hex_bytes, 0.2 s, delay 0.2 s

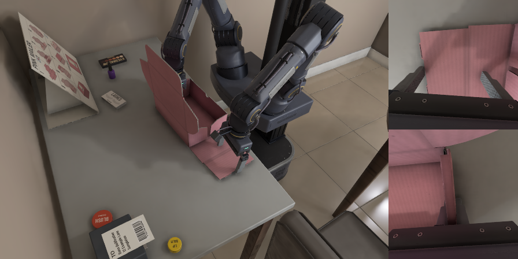R -79 779 886, -7 100 -4, -56 0 83, 9. L 125 780 593, -11 99 0, -44 -5 90, 110. Base. Camera 800, 1 74 67, 100 -1 0

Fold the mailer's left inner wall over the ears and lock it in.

800800800800800800FFF82D8227C082C972767000800800800
